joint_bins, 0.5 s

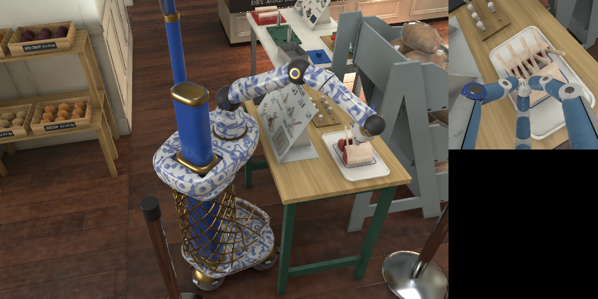R joints 70 53 -24 66 56 93 5, 288 -497 176, 60 35 -72, -10 -86 -50, 16, tips 0 -16 146, 14 8 147, -14 8 146. Torso joints 582. Base. Camera -966 -855 1182, 56 49 -66, 63 -78 -5

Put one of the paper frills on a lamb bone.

124 127 129 140 129 119 122 2 128 128 128 127 128 128 128 128 128 128 128 128 128
